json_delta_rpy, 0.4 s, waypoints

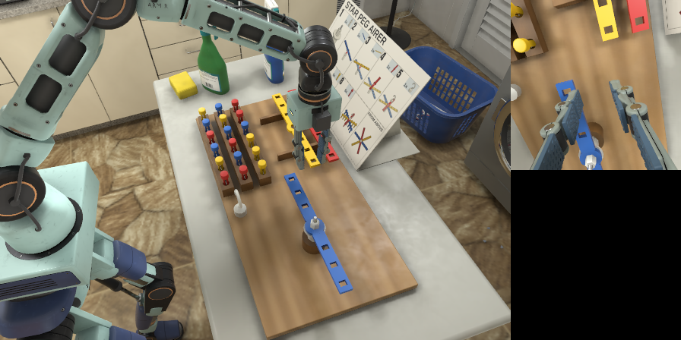R 603 84 156, -1 0 -100, 99 13 -1, 40. Base. Camera 419 -509 843, 6 65 -76, 98 -18 -8

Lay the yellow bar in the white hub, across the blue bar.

{"arm": {"position": {"x": 18.1, "y": 156.8, "z": -38.1}, "rotation": {"roll": 0.2, "pitch": -0.1, "yaw": 0.0}}, "base": {"forward": 0.0, "left": 0.1, "turn_left": 0.0}}
